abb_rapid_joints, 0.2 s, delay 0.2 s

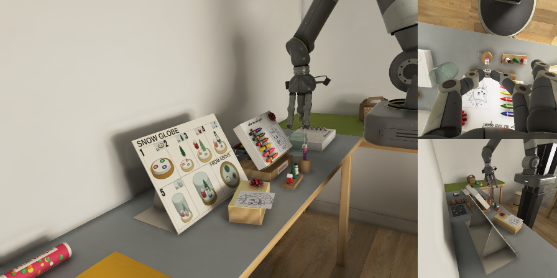R joints 7 16 -14 126 -11 50 -130, 426 -145 222, -9 -1 -100, -8 100 0, 10, tips 0 -18 176, 30 100 175, 0 16 178, -30 106 172. Torso joints 835. Camera 4 1113 518, 56 -79 -27, -82 -56 -6
MoveAbsJ [7.4,16.0,-13.9,126.4,-10.7,49.6,-130.4], vmax, fine, tool0;
g_MoveTo 9.8;
Set_thumb [0.0,-17.6,175.6];
Set_index [30.3,99.5,174.8];
Set_middle [0.0,15.5,177.5];
Set_ring [-30.3,106.0,171.6];
Set_torso [835.0];

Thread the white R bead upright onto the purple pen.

MoveAbsJ [7.6,17.0,-13.7,126.7,-10.0,48.2,-130.3], vmax, fine, tool0;
g_MoveTo 0.0;
Set_thumb [0.0,-9.0,172.6];
Set_index [30.3,99.3,175.0];
Set_middle [0.0,1.7,172.3];
Set_ring [-30.3,109.3,169.0];
